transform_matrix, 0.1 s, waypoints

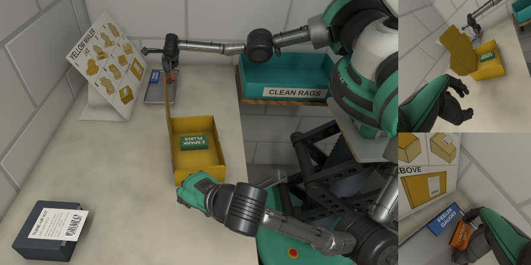R 672 -418 23, -2 -1 -100, 25 -97 0, 81, tips 15 -1 124, 24 95 125, 6 95 125, -10 40 66, -21 39 60. L 494 307 141, 8 -12 -99, -61 78 -14, 32, tips 15 -23 125, 24 -70 126, 6 -70 125, -10 -40 66, -21 -39 60. Base. Camera 493 626 670, 2 -72 -69, -100 -4 2
right matrix: 0.968 0.250 -0.019 0.672 0.250 -0.968 -0.007 -0.418 -0.021 0.002 -1.000 0.023; gripper: 0.081; thumb: 0.015 -0.001 0.124; index: 0.024 0.095 0.125; middle: 0.006 0.095 0.125; ring: -0.010 0.040 0.066; little: -0.021 0.039 0.060
left matrix: -0.790 -0.608 0.076 0.494 -0.612 0.782 -0.118 0.307 0.012 -0.140 -0.990 0.141; gripper: 0.032; thumb: 0.015 -0.023 0.125; index: 0.024 -0.070 0.126; middle: 0.006 -0.070 0.125; ring: -0.010 -0.040 0.066; little: -0.021 -0.039 0.060
base: 0.000 0.000 0.000

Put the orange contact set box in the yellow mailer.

right matrix: 0.968 0.251 -0.017 0.672 0.251 -0.968 -0.008 -0.418 -0.018 0.003 -1.000 0.016; gripper: 0.082; ring: -0.010 0.040 0.067
left matrix: -0.790 -0.608 0.076 0.493 -0.612 0.782 -0.118 0.307 0.012 -0.140 -0.990 0.142; index: 0.023 -0.070 0.126; ring: -0.010 -0.040 0.065; little: -0.021 -0.039 0.059
base: 0.000 0.001 0.000
